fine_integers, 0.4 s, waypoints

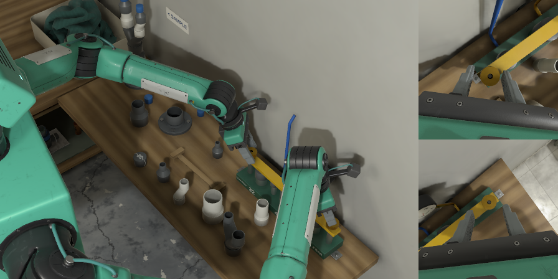R 736 -126 917, 33 -9 -94, -30 -95 -1, 50. L 696 168 864, 34 -24 -91, -56 -83 1, 48. Base. Camera 49 -854 2190, 31 61 -73, 89 -46 -1
73583,-12606,91682,30169,-4662,5289,4965,69625,16785,86447,28129,-8632,6173,4804,0,0,0

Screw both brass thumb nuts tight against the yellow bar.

73960,-12739,90473,30266,-5096,4492,4965,69542,16719,86614,27905,-10147,5155,4805,2,30,0
